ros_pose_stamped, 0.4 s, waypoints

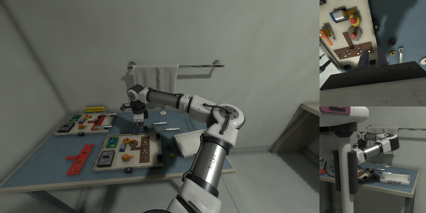R 704 74 75, 0 -1 -100, 100 2 0, 25. Base. Camera 258 -5 520, 83 -5 -56, -6 -100 0
pose: {position: {x: 0.7036, y: 0.0741, z: 0.0746}, orientation: {x: 0.701, y: 0.713, z: -0.002, w: 0.005}}
gripper: {position: 0.0251}
base: {forward: 0.0000, left: 0.0000, turn_left: 0.000}

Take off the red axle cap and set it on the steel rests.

pose: {position: {x: 0.6541, y: 0.1191, z: 0.0446}, orientation: {x: 0.699, y: 0.715, z: -0.004, w: 0.002}}
base: {forward: -0.0004, left: 0.0004, turn_left: 0.000}
